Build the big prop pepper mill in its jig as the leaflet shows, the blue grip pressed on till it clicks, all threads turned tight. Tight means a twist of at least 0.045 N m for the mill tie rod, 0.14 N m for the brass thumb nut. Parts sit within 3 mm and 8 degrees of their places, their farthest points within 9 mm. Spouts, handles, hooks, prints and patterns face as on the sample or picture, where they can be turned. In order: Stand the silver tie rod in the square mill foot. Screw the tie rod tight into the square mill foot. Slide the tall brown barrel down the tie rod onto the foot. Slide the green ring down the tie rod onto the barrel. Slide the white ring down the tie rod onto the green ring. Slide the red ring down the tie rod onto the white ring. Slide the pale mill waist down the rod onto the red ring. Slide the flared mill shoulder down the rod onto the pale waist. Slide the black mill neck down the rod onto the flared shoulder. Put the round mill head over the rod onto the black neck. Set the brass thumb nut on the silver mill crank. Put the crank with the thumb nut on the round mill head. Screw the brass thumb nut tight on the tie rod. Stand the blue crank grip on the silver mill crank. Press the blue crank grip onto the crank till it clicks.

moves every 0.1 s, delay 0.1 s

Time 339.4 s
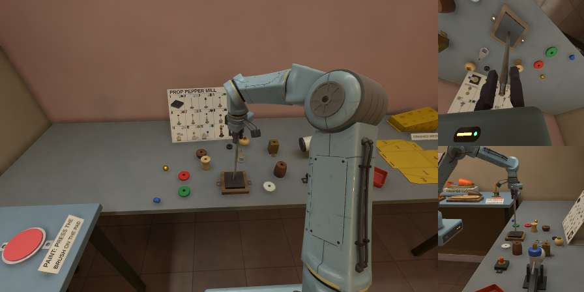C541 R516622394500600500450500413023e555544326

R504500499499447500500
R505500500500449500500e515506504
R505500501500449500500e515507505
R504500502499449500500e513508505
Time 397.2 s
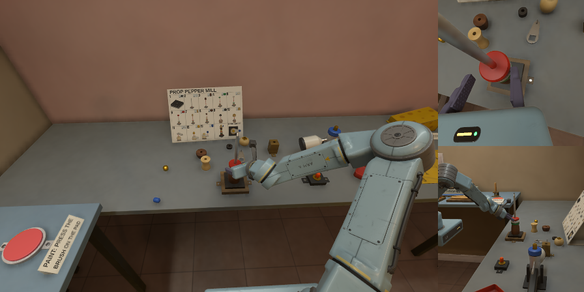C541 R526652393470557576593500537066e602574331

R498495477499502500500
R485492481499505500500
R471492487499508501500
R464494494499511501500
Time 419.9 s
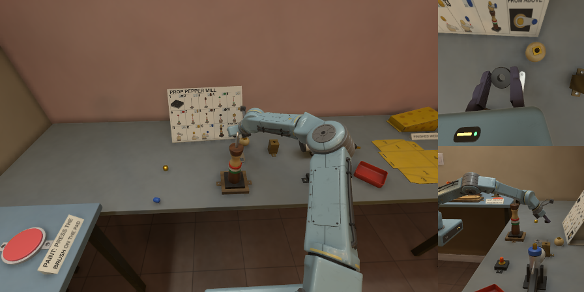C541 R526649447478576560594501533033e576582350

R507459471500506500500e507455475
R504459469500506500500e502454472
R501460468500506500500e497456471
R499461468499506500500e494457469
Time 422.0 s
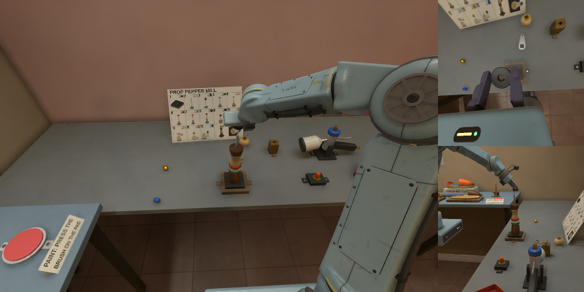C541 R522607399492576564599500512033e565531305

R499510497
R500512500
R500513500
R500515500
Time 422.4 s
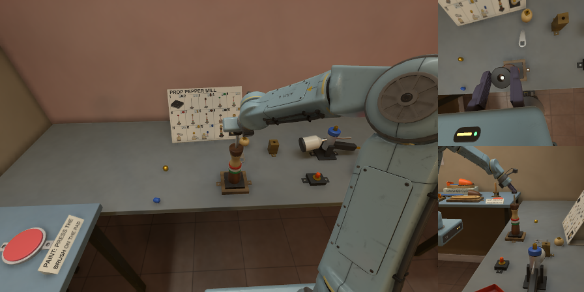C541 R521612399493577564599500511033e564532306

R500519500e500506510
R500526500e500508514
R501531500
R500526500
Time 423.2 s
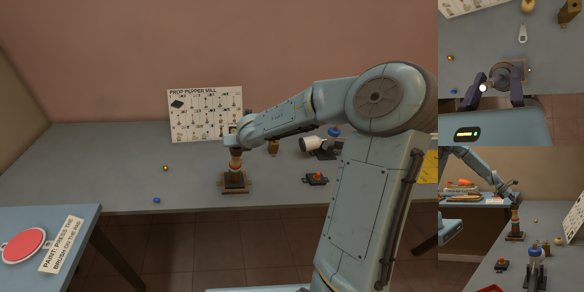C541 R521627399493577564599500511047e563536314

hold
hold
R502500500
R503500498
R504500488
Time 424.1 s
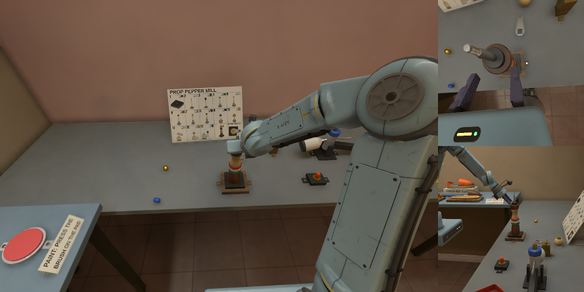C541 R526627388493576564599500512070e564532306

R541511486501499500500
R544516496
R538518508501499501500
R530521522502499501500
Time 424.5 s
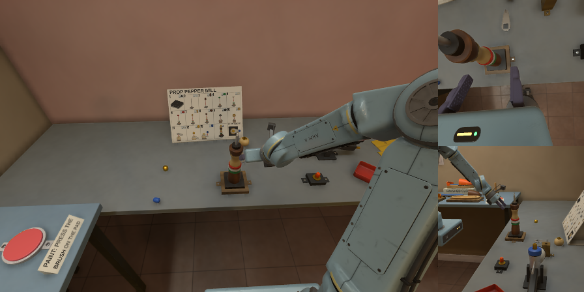C541 R543633386491575565599501513071e578536305

R525523532503499500500
R516524541503499500500
R508523546503499500500
R503523548504499500500
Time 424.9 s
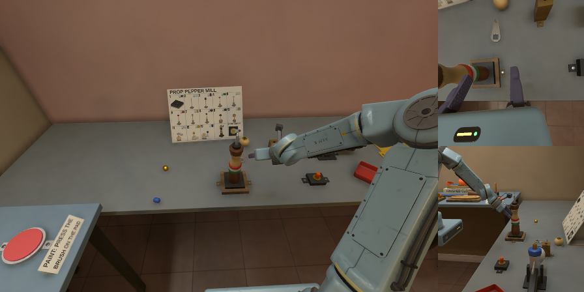C541 R551643403490572568599501514071e589550319

R500522550504499501500
R497521550504500501500
R495520551505499500500
R493520551505499500500
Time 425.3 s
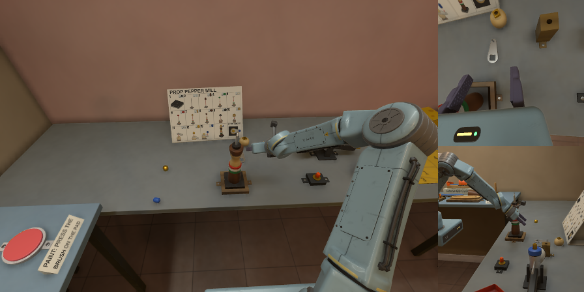C541 R550653424489568573599500515071e590566334

R493519550505500501500
R491520550506500501500
R491520550506499501500
R491519548506500501500
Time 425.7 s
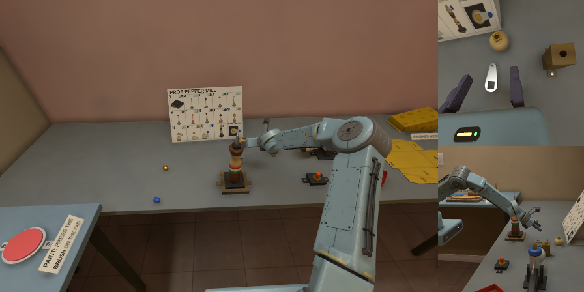C541 R548662446488562577599501515071e585583347

R491517545506500500500
R493514533504500500500
R495509521
R497503509
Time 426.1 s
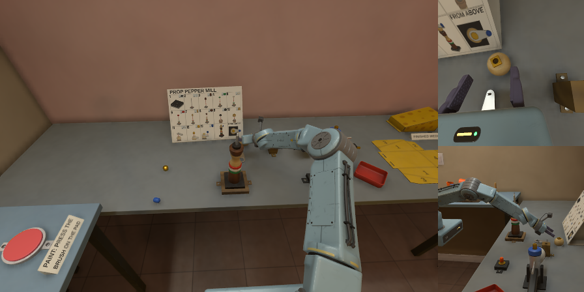C541 R545669460488558580599500515071e577596354

hold
hold
hold
hold
R499508506
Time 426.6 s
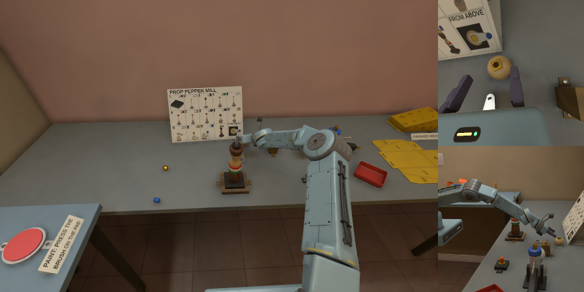C541 R545669461488558581599500515071e576596355

R499517511501500500500
R498523514
R498522514
R495520512500499500500
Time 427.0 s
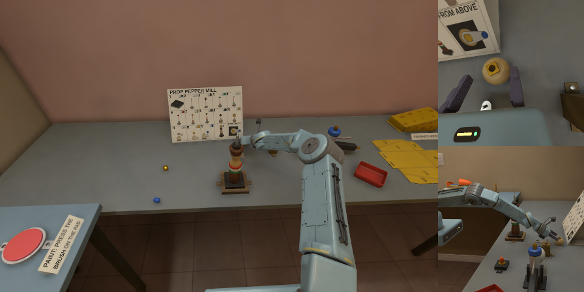C541 R545677465488557581599500515071e572606358

R495517509500499500460
R497509505500500500460
R498503501500500500460
R499499500500500500460
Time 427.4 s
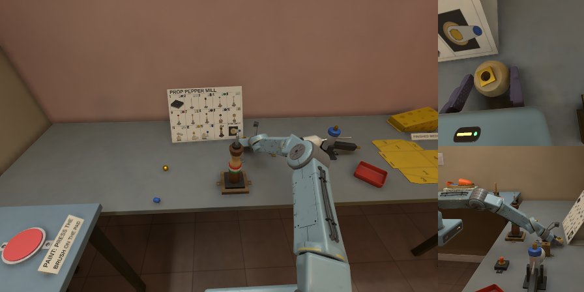C541 R543683468488558581599500515056e568610360

R500499500500500500490
R500499500500500500490
R500500500500500500490
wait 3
R500487498500501500500
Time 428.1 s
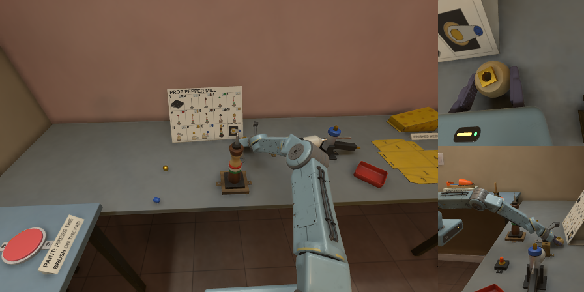C541 R543682468488558581599500515054e568610360

R500473493500502500500
R500461484500504501500
R499457475500506500500
R499456469500507500500
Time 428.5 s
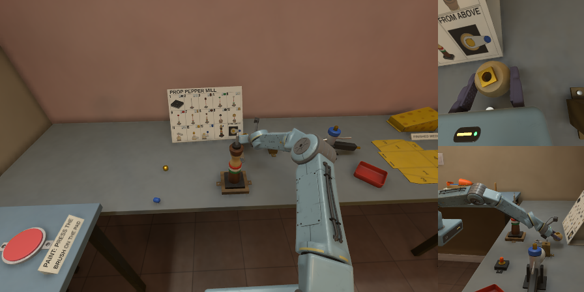C541 R543670464491557581599500511054e573595356

R498457467500507500500e512454480
R498458466499507500500e507454479
R497458466499507500500
R496457466500507500500
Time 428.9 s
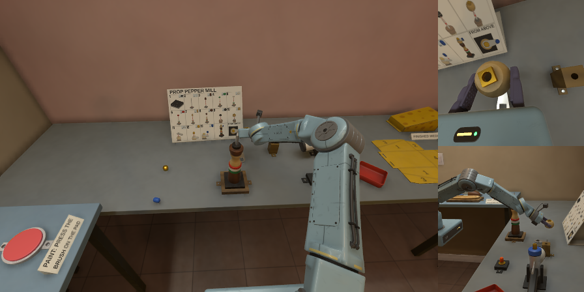C541 R541651450499558582600500501054e576575346

R496458465500507500500
R495458465500507500500
R495458465500507500500
R493458465499507500500
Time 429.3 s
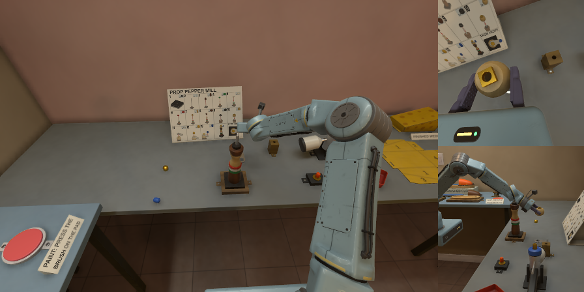C541 R539633435507557582600500492054e572556334

R491459465499508500500e481461466
R488459465500508500500
R486461465500508501500
R481465465500507501500
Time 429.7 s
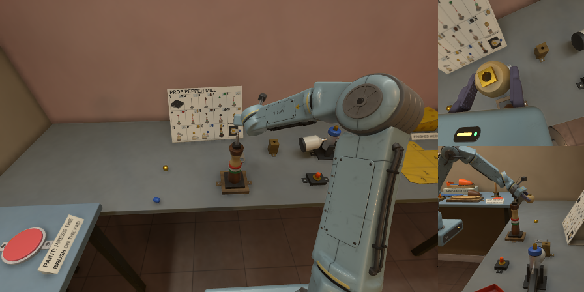C541 R535615420516557580598500481054e564539319

R478470466500506500500
R482480474500505500500
R488492484500503500500
R495498492
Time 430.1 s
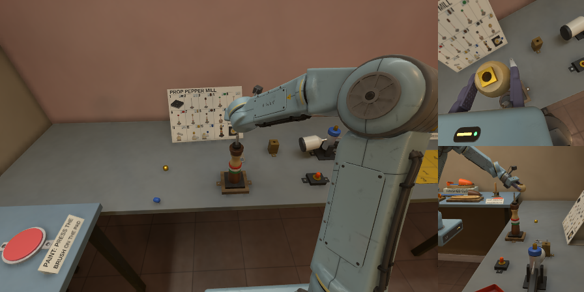C541 R528604407522557579596500473054e555532309

R498499497
hold
hold
hold
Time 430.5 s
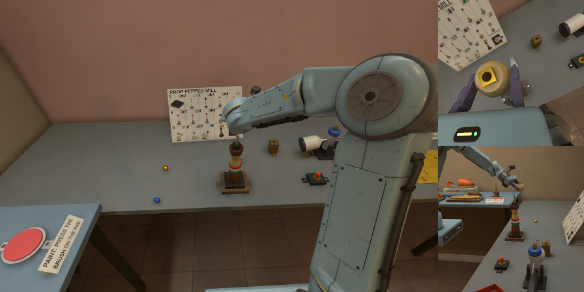C541 R527604406522557579596500473054e555531308

hold
R497501488500498500500e501496493
R494502477500497500500e499492485
R494504477500497500500
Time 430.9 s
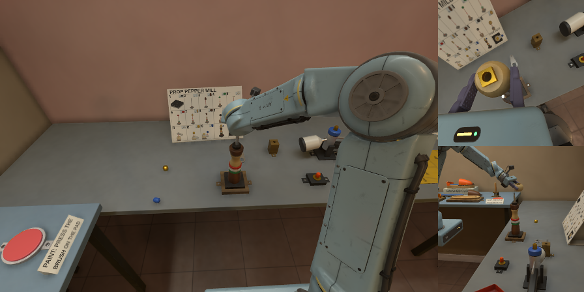C541 R525604401520557579597500475054e555530305

R496509486
R498511494
R499511498
R500513500
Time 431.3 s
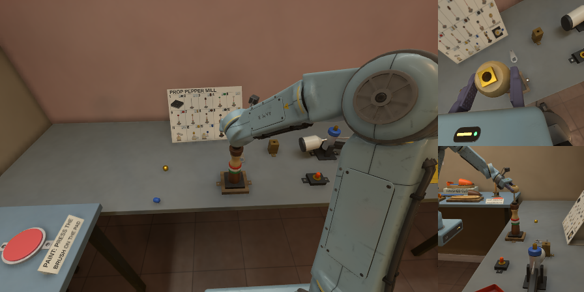C541 R524608397519557580597500477054e554530305

R501517501
R500523500
R500527500
R500524501
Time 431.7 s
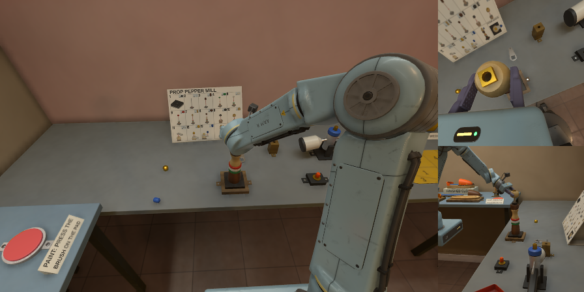C541 R524618397519557579597500476054e555533311

R500518501500499500514e505510515
R500509500e505506509
hold
hold
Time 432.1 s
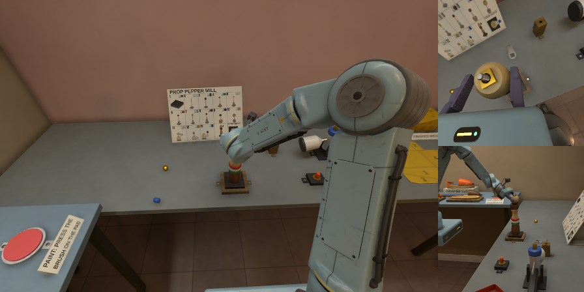C541 R524623397519557580597500477068e557536315

R499500500
hold
hold
hold
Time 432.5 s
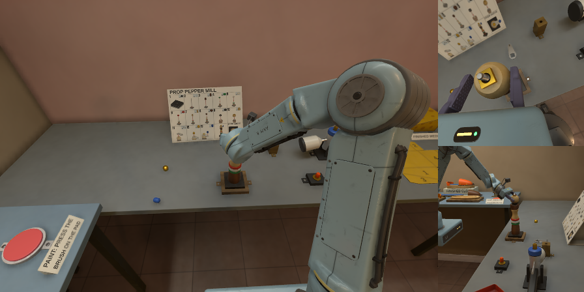C541 R524623397519557580597500477068e557536315

hold
R501500500
R501500497
R499500485
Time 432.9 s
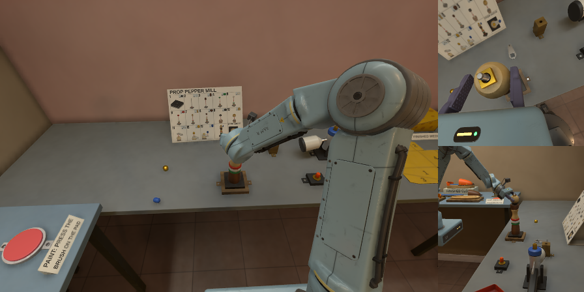C541 R524623397519558580597500477068e557536315

R495500473500501500479
R491501470
R486504473500499500500
R476511483500495500500
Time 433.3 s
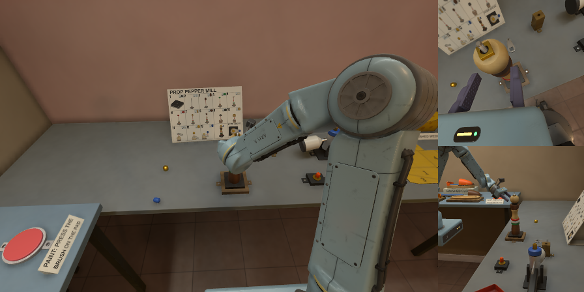C541 R521623385519557580597500477047e553532310

R464517492500491500500e492512522
R456524504500488500500e492522535
R454528512500486500500e491529541
R452530517500486500500e490533543
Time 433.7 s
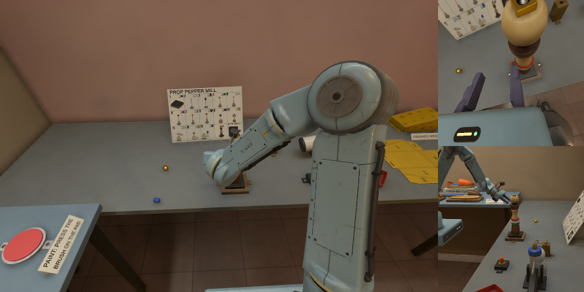C541 R503633385505557582600500494047e548540323

R454530520500485500500e490536542
R456530522500485500500e491537538
R457529523500485500500e491538535
R456530524500485500500e491540532
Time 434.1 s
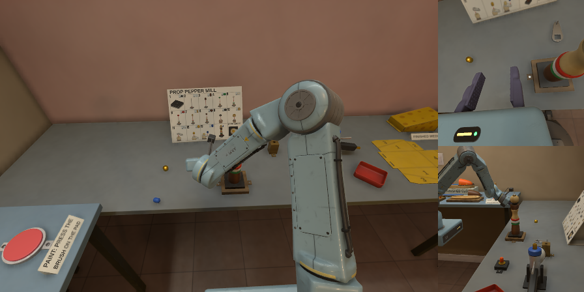C541 R484646394488557581599500515047e544556339

R456530524500485500500e490540529
R456530524500485500500e488540526
R456528524500485500500e487540523
R457528523500485500500
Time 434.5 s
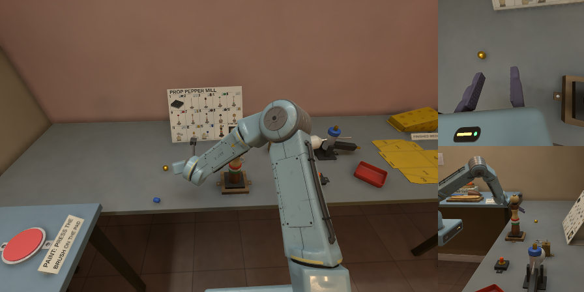C541 R465658404471558576593500536047e538573351

R457529522500485500500
R457528520500485500500
R459527519500486500500
R470520515500491501500
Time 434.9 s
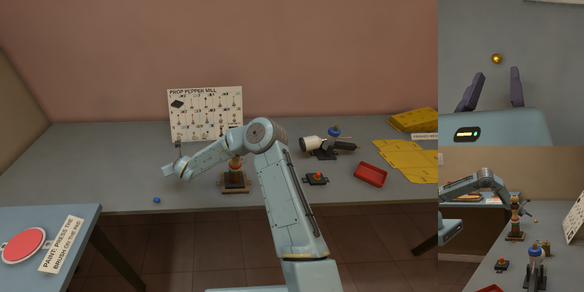C541 R446671413456558569584499554047e529590357

R482513510500495501500
R493506505
hold
hold
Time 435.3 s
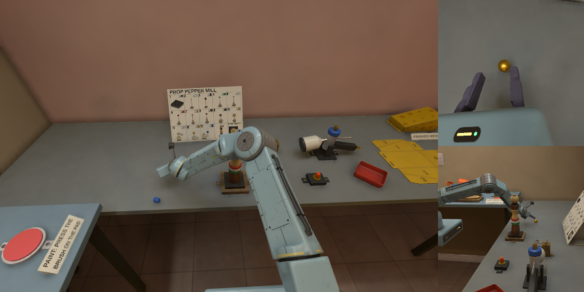C541 R442675416453557567582500558047e526595358

R500499500
hold
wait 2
R497506504
R494512507
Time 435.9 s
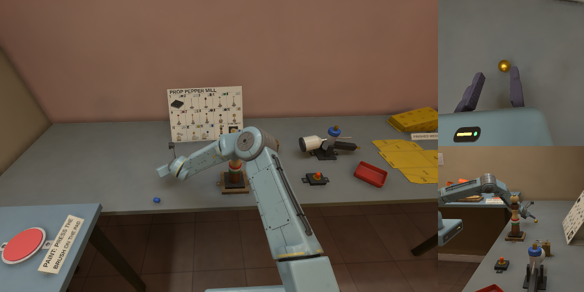C541 R442675416453557567582500558047e525596358

R492516509
R492515509
R492513507
R493510505500500500460
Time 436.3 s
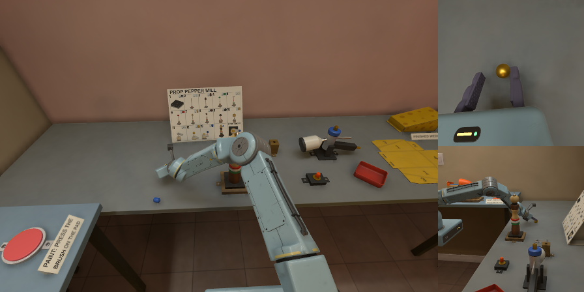C541 R438681420453557567582500558047e521603358

R495505502500500500460
R498502500500500500460
R499500500500500500466
hold
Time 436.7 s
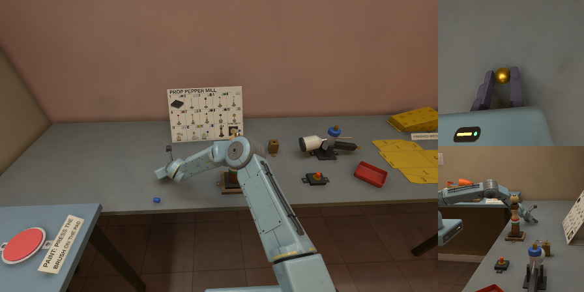C541 R437683420453557567582500558026e520604358

R500500500
hold
R501499499
R502492498
R506484496
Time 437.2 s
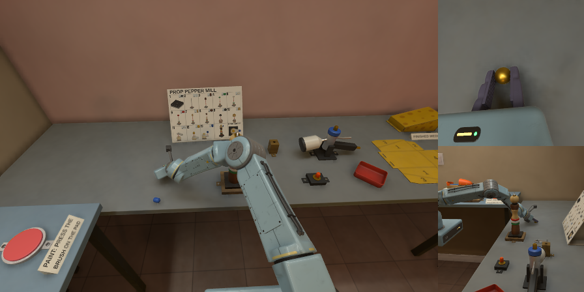C541 R437683420453558567582500558026e520603358

R518481488501499499500
R530482480502498498500
R538485475502498497500
R542487472502498497500
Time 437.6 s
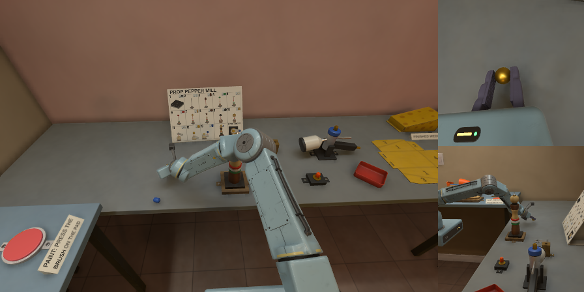C541 R446675414453557567581497559026e532593358

R544489471501497497500
R545491471501497498500
R545492472501497498500
R546493473501498498500
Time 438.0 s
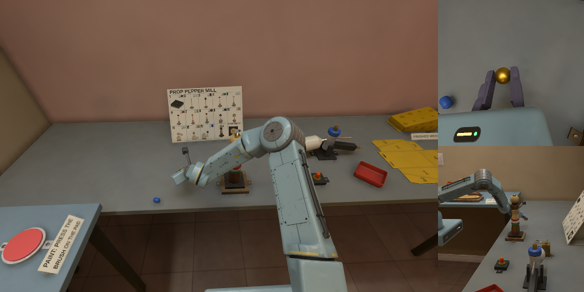C541 R464670401452557566578493562026e550584356

R547493474501498498500
R548494475500497499500
R548495476500497499500
R549495478500497499500
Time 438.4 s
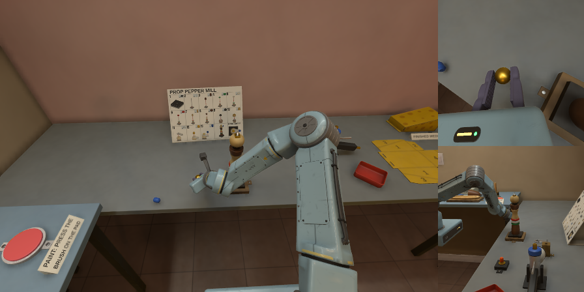C541 R485667390450557565575491565026e569578350

R549496481500497499500
R551497484499496500500
R552499488499496500500
R552500493499497500500e548497470
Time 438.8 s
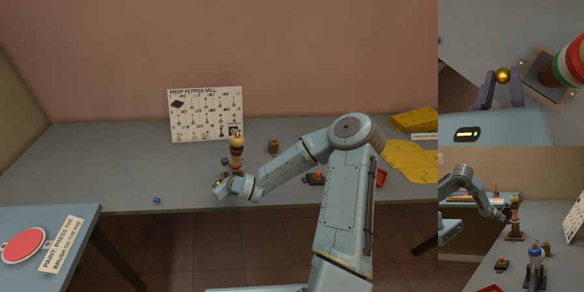C541 R506665382447558562572491569026e591576340

R550502503499497500500e544501470
R547503513499497501500e541508473
R541506524498497501500e535516480
R532508533498496501500e525522490
